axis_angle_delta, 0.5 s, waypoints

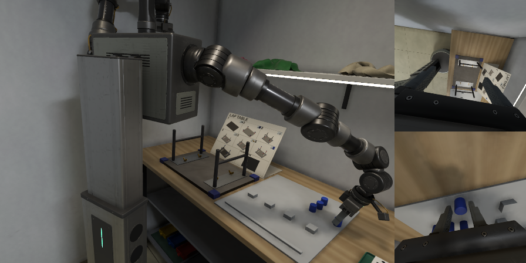R 337 -707 33, 12 32 -94, -94 35 0, 39. L 451 260 643, 0 0 -100, 90 -44 0, 110. Base. Camera -601 -594 573, 83 47 -29, 51 -86 6

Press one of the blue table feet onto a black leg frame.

right position: 0.0 0.0 -0.6; rotation: -0.92 -0.24 -0.31 0.1; gripper: 3.5
left position: -0.1 0.0 0.0
base: 0.0 0.0 0.0
